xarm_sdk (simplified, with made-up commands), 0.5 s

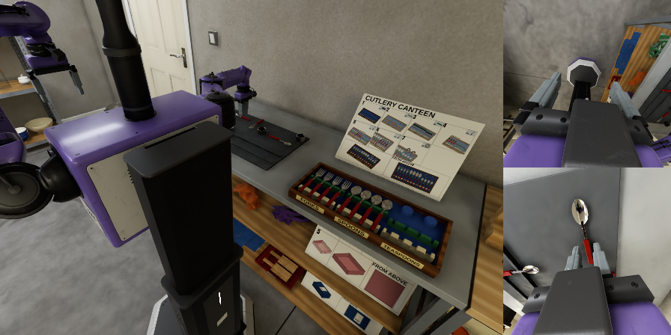R 424 -727 907, -1 0 -100, 5 -100 0, 25. L 523 39 1182, 0 0 -100, 0 -100 0, 94. Base. Camera -465 210 1486, 52 -60 -60, -74 -67 3
right.set_servo_cartesian([423.6, -727.3, 906.6, 179.9, 0.3, 2.6])
right.set_gripper_position(223)
left.set_servo_cartesian([522.8, 38.8, 1182.1, 180.0, 0.0, 0.0])
left.set_gripper_position(850)
base.move(0.0, 0.0, 0.0)

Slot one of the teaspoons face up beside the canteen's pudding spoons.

right.set_servo_cartesian([423.6, -728.0, 881.2, 180.0, 0.3, 2.6])
left.set_servo_cartesian([522.8, 38.6, 1182.1, 180.0, 0.0, 0.0])
base.move(-0.2, 0.0, 0.0)
